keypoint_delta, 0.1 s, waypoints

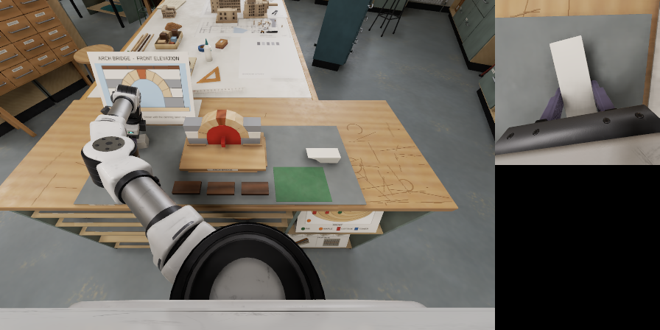R -479 599 543, -33 94 -8, -24 0 97, 50. Base. Head 0 55. Camera 633, 0 82 57, 100 0 0

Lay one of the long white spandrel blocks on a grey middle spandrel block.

R502496500494500509500500491 B500500500
